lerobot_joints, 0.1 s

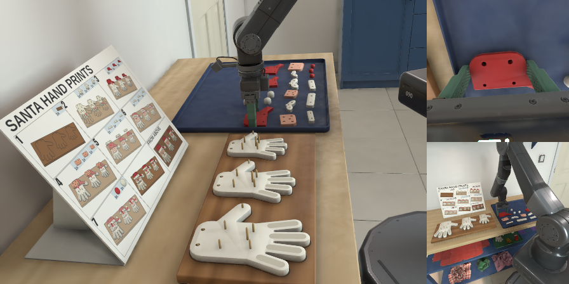R joints 13 57 84 0 39 8, 557 -179 18, 0 0 -100, -36 -93 0, 86. Torso joints 455. Base. Camera 837 841 497, -14 -88 -46, -97 21 -10
{"j1.pos": 12.7, "j2.pos": 56.9, "j3.pos": 83.7, "j4.pos": -0.1, "j5.pos": 39.5, "j6.pos": 8.3, "grip.pos": 78, "t1.pos": 455.3, "forward.pos": 0.0, "left.pos": 0.0, "turn_left.pos": 0.0}

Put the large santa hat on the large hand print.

{"j1.pos": 12.6, "j2.pos": 56.4, "j3.pos": 83.8, "j4.pos": -0.1, "j5.pos": 39.9, "j6.pos": 8.4, "grip.pos": 75, "t1.pos": 455.5, "forward.pos": 0.0, "left.pos": -0.3, "turn_left.pos": 0.0}
